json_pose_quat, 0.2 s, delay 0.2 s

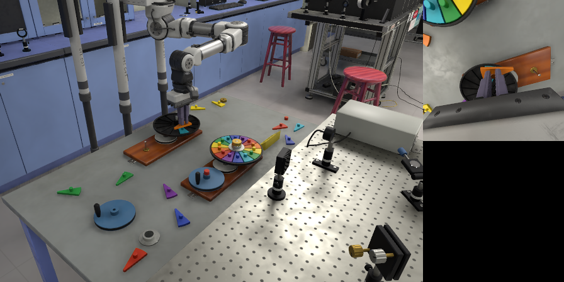R 555 -350 119, 1 0 -100, -31 -95 0, 10. Base. Camera 1123 -1282 693, -37 77 -52, 89 45 2
{"arm": {"position": [0.555, -0.350, 0.119], "rotation": [0.001, 0.988, -0.156, 0.004], "gripper": 0.010}, "base": [0.000, 0.000, 0.000]}

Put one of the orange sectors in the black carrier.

{"arm": {"position": [0.537, -0.261, 0.118], "rotation": [-0.002, 0.915, -0.404, -0.001], "gripper": 0.007}}
